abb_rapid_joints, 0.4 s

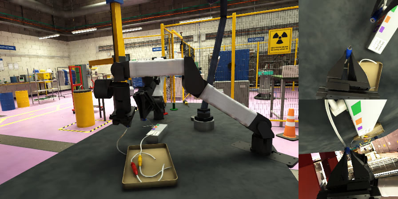R joints 40 -37 153 9 97 18, 283 -125 938, 71 42 -57, -39 90 18, 13. L joints 39 56 34 87 74 86, 388 -77 939, -14 -25 -96, -73 68 -7, 13. Camera 717 576 1159, -55 -82 -16, -82 57 -6
T_ROB_R: MoveAbsJ [39.7,-37.4,153.0,9.3,97.3,18.0], vmax, fine, tool0;
T_ROB_R: g_MoveTo 12.9;
T_ROB_L: MoveAbsJ [38.6,55.9,33.6,87.5,73.8,85.7], vmax, fine, tool0;
T_ROB_L: g_MoveTo 12.7;

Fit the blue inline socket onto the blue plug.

T_ROB_R: MoveAbsJ [40.2,-38.0,152.2,11.1,97.9,16.9], vmax, fine, tool0;
T_ROB_R: g_MoveTo 8.0;
T_ROB_L: MoveAbsJ [38.6,55.5,35.7,86.2,73.7,85.8], vmax, fine, tool0;
T_ROB_L: g_MoveTo 7.8;
